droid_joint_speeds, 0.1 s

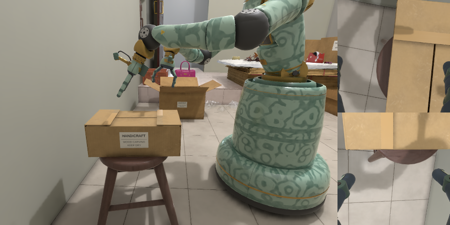R joints 70 1 -54 84 39 -89 48, 504 96 494, 20 29 -94, 96 14 25, 67, tips 0 -40 96, 0 38 97. L joints 79 46 -60 78 48 -66 127, 615 279 497, 49 9 -87, 13 -99 -4, 83, tips 0 50 97, 0 -50 97. Torso joints 5. Camera 460 829 613, 3 -95 -31, -100 -4 2

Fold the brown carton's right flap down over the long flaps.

done
